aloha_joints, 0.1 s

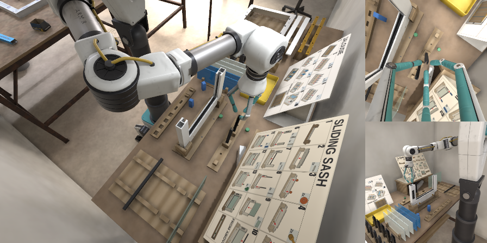R joints 75 34 -90 100 76 -85 70, 579 -110 1000, 0 0 -100, 100 -5 0, 26, tips 0 -20 200, 16 10 199, -17 10 200. Torso joints 529. Base. Camera 610 -532 1590, -31 40 -86, 86 51 -7
[1.317, 0.597, -1.564, 1.752, 1.332, -1.479, 1.219, 0.15, 0.000, -0.020, 0.200, 0.016, 0.010, 0.199, -0.017, 0.010, 0.200, 0.529, 0.000, 0.000, 0.000]

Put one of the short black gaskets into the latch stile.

[1.312, 0.596, -1.567, 1.751, 1.326, -1.473, 1.220, 0.15, 0.000, -0.020, 0.200, 0.016, 0.010, 0.199, -0.016, 0.010, 0.199, 0.529, 0.000, 0.000, 0.000]
